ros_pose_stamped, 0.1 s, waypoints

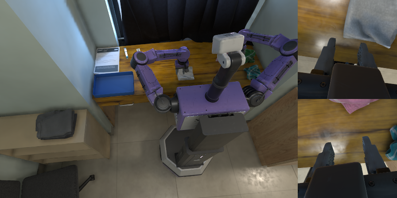R 512 -355 142, 0 0 -100, 9 -100 0, 54. L 450 55 92, 0 0 -100, 0 -100 0, 42. Base. Camera -342 318 1179, 47 0 -88, -8 -100 -4
right_pose: {position: {x: 0.5117, y: -0.3551, z: 0.1422}, orientation: {x: 0.999, y: 0.043, z: 0.002, w: 0.001}}
right_gripper: {position: 0.0537}
left_pose: {position: {x: 0.4496, y: 0.0550, z: 0.0918}, orientation: {x: 1.000, y: 0.001, z: 0.000, w: 0.002}}
left_gripper: {position: 0.0423}
base: {forward: 0.0000, left: 0.0000, turn_left: 0.000}

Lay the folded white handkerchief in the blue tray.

right_pose: {position: {x: 0.5114, y: -0.3543, z: 0.1426}, orientation: {x: 0.999, y: 0.043, z: 0.002, w: 0.001}}
left_pose: {position: {x: 0.4903, y: 0.0617, z: 0.0518}, orientation: {x: 1.000, y: 0.001, z: 0.000, w: 0.001}}
base: {forward: 0.0002, left: 0.0000, turn_left: 0.000}
